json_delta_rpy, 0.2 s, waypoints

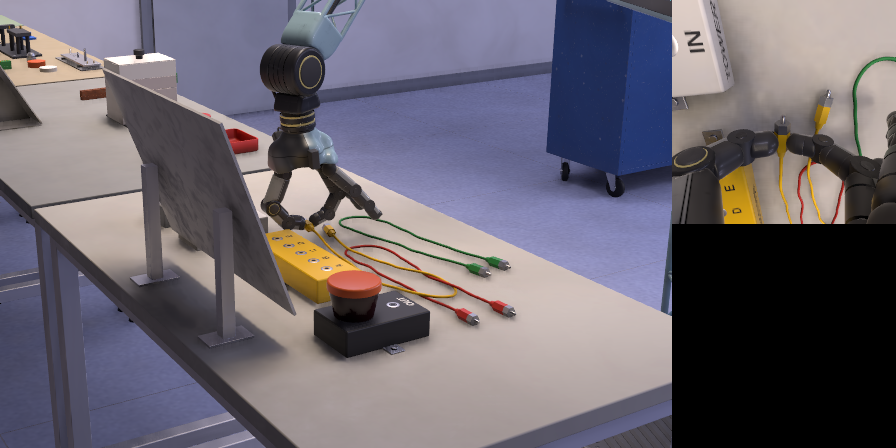R 814 189 33, -9 -3 -100, -96 -27 10, 7, tips 0 -18 158, 30 115 165, 0 12 160, -30 115 165. Camera 1031 1958 647, -14 -94 -33, -99 15 0

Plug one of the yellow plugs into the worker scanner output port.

{"arm": {"position": {"x": 0.1, "y": 15.7, "z": 25.7}, "rotation": {"roll": 1.5, "pitch": -3.7, "yaw": -7.5}, "grip": 0.00, "thumb": {"thumb_x": 0.0, "thumb_y": 7.3, "thumb_z": -3.6}, "index": {"index_x": 0.0, "index_y": -3.4, "index_z": 2.5}, "middle": {"middle_x": 0.0, "middle_y": -13.0, "middle_z": -7.0}, "ring": {"ring_x": 0.0, "ring_y": -3.4, "ring_z": 2.5}}}
